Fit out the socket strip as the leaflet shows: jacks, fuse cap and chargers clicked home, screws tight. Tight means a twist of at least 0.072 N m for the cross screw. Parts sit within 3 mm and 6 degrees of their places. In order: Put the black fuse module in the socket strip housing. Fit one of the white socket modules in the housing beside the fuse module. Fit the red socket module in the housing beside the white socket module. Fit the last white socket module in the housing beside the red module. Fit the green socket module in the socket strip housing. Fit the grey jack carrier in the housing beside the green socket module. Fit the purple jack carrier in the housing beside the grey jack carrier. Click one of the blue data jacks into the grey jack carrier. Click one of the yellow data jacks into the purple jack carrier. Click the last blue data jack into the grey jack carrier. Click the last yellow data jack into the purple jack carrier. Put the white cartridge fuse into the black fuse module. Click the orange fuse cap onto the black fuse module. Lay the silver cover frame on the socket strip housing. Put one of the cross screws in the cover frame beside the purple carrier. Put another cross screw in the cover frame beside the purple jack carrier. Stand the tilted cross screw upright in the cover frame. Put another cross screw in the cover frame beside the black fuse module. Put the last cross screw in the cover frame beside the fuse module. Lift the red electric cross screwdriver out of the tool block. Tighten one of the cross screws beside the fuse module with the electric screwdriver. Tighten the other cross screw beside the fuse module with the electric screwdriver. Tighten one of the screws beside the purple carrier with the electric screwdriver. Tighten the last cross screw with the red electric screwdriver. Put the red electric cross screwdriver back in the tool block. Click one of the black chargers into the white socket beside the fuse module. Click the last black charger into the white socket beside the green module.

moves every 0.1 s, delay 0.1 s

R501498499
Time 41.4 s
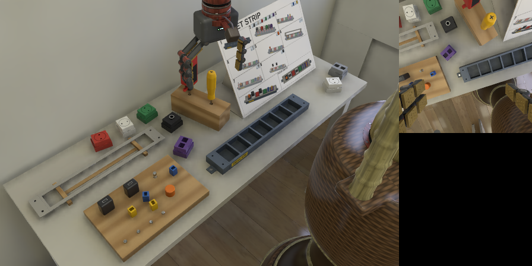C546 R512648440501600500589500545132e585511410

B499504500
B496512500
B494521500
R500499497 B493524500
R500499499 B494519500
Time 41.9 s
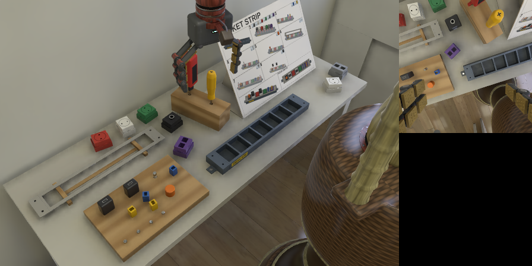C546 R506648434501600500589499545132e579511404

hold
hold
R504497504500500501460
R496494507500498500460
R488491513500495500460
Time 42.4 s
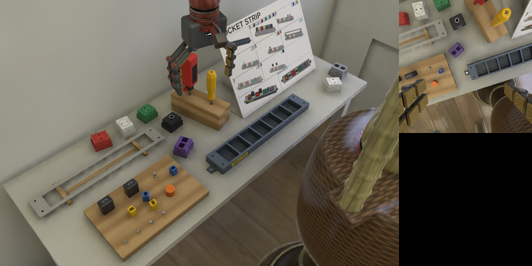C546 R504647435501600500589500546123e577511403

R481491526500491500460
R479493537500488500460
R477497543500487500460
R477503543501487501500
R479515538501488501500
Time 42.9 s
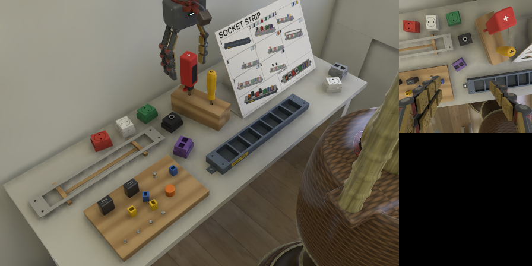C546 R493645452501600499579500562083e570515411

R481527532501490501500
R486538524501492501500
R490545518501494501500
R494548512501496501500
R496549508501497502500
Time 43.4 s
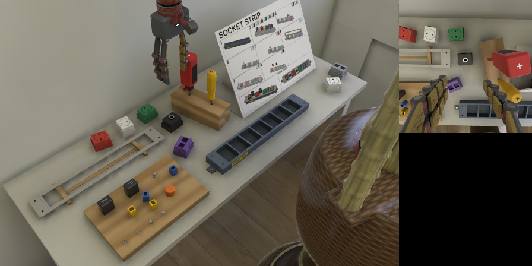C546 R483666467501600499567500574066e552530425

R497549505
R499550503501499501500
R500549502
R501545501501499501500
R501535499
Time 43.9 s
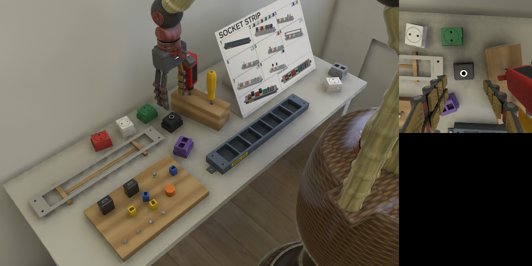C546 R482691469500600499566501575066e543543432

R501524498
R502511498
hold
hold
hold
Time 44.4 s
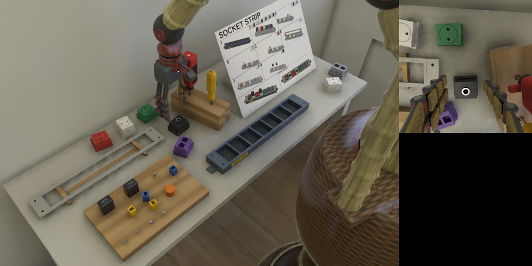C546 R482700469499600500565501576066e539550434

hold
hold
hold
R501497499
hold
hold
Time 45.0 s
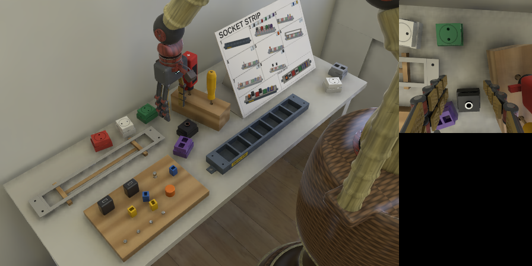C546 R482700469499600500565501576066e539549434

hold
R504491497498500498500
R508485495496500495500
R512486492493500491500
R517493489490500488500
R518498488488500486500
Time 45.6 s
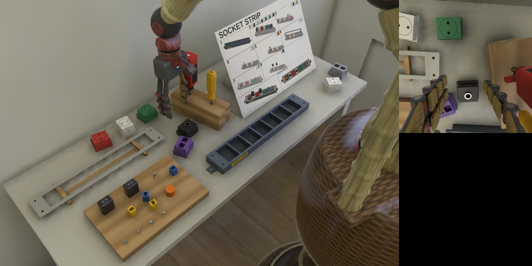C546 R485695467509599492565500576066e539549435

R517502489488500487500
R514506491491500490500
R510508494494500493500
R506505496
R503501498
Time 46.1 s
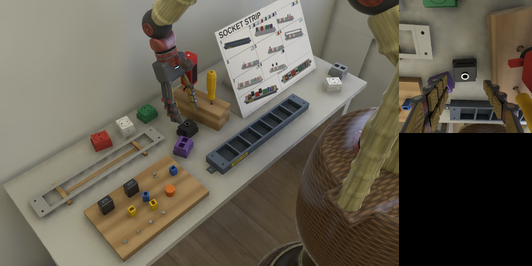C546 R492698462527593477565500576066e534557439

hold
hold
R501509499500500499500
R501519499
R501523499
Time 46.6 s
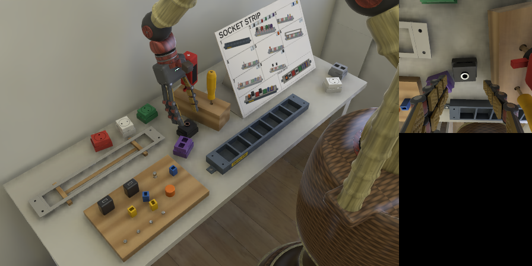C546 R492700462527593477565500576066e534559439

R500518500
R502509499
R502501499
hold
hold
